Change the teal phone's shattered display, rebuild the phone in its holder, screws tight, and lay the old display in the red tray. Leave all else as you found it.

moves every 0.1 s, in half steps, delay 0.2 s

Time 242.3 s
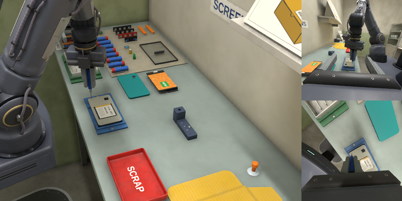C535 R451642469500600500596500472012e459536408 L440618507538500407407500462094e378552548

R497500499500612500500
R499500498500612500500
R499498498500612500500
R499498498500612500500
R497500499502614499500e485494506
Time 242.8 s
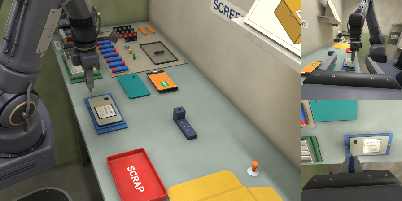C535 R451642469500600500522500402012e453533410 L440618507538500407407500462094e378552548

R497500499502612499500
R499498498500610500500
R499498498500612500500
R499498498500612500500
R499500498500602500500
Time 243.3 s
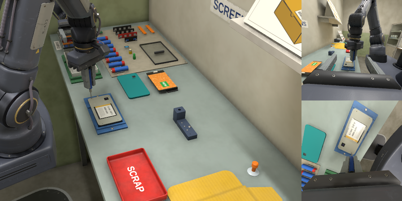C535 R451642470500600500424500435012e447531412 L440618507538500407407500462094e378552548

R499504498500566500500
R499506498500514500500
R499504498500456500500
R499504498500408500500
R497504499500388500500
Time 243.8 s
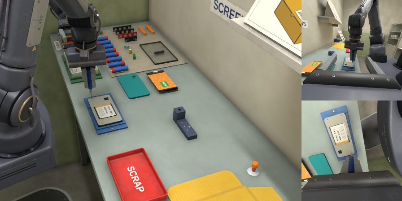C535 R451643470500600500406500465012e445530413 L440618507538500407407500462094e378552548

R497504499500384500500
R499504496501386502500e531512491
R499504496501384502500
R497504497500384500500
R497504497500384500500
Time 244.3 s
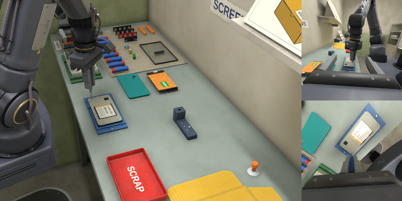C535 R451643470500600500484500401012e451532411 L440618507538500407407500462094e378552548

R497504499500382500500
R499504498498386501500
R499504496498384501500
R499504496501384502500e533518492
R499504496500384500500
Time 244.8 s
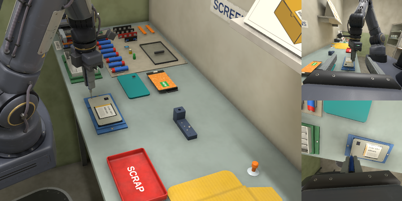C535 R451643470501600500579499438012e457535409 L440618508538500407407500462094e378552548

R499504496500384500500
R499504496500386500500
R499504496498384501500
R499504498498384501500e535526497
R499504496500386500500
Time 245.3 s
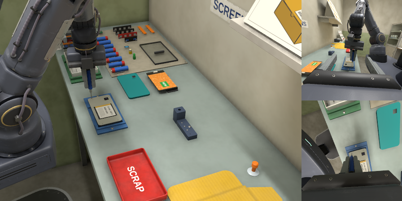C535 R451643470500600500592500540012e464539406 L440618507538500407407500462094e378552548

R499504496500386500500
R499504496500386500500
R499504498500386500500e537532497
R499504498500392500500
R499504498500434500500
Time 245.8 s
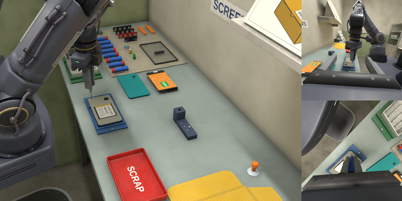C535 R451643470500600500509500600012e472545405 L440618507538500407407500462094e378552548

R499504498500476500500
hold
hold
R499500498
R499496498500506500500
R499496498500546500500
